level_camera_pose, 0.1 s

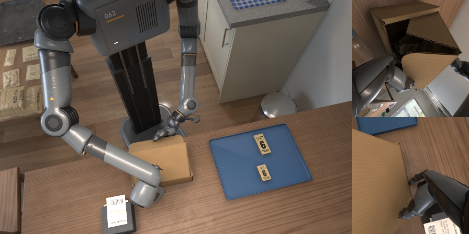R -136 1037 254, -44 69 57, 64 69 -34, 54, tips 17 -2 124, 28 93 126, 6 44 75, -13 40 67. L -112 987 414, -72 -36 -59, 16 -92 36, 0, tips 15 -37 123, 24 -51 123, 6 -45 64, -13 -42 57. Base. Camera 1147, -2 88 47, 100 3 0
R466759313456569557564569466054t500500500i500500500m500500500r500500500 L472747353428464441516408536000t500500500i500500500m500500500r500500500 B500500500

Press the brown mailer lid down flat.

R466759314455569557564569467054i500499500 L471748353429476434520403514000i500498500r500501500
